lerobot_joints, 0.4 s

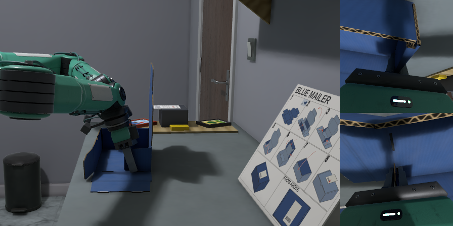R joints 91 32 -100 102 -108 75 -106, 634 -112 877, 31 0 -95, 1 100 0, 12. L joints 86 37 -94 109 54 -75 76, 644 123 894, 52 -2 -85, 4 100 0, 9. Torso joints 572. Base. Camera 597 -1291 1255, 12 98 -19, 99 -11 2
{"right_j1.pos": 91.5, "right_j2.pos": 32.1, "right_j3.pos": -100.1, "right_j4.pos": 101.6, "right_j5.pos": -108.5, "right_j6.pos": 74.9, "right_j7.pos": -106.0, "right_grip.pos": 11, "left_j1.pos": 86.3, "left_j2.pos": 36.5, "left_j3.pos": -94.5, "left_j4.pos": 108.8, "left_j5.pos": 54.1, "left_j6.pos": -75.1, "left_j7.pos": 75.7, "left_grip.pos": 8, "t1.pos": 571.5, "forward.pos": 0.0, "left.pos": 0.0, "turn_left.pos": 0.0}

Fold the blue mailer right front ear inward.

{"right_j1.pos": 95.9, "right_j2.pos": 32.5, "right_j3.pos": -96.5, "right_j4.pos": 102.6, "right_j5.pos": -99.7, "right_j6.pos": 81.2, "right_j7.pos": -107.5, "right_grip.pos": 12, "left_j1.pos": 86.3, "left_j2.pos": 36.6, "left_j3.pos": -94.4, "left_j4.pos": 109.0, "left_j5.pos": 54.1, "left_j6.pos": -75.1, "left_j7.pos": 75.8, "left_grip.pos": 0, "t1.pos": 571.4, "forward.pos": 0.0, "left.pos": -0.1, "turn_left.pos": 0.0}
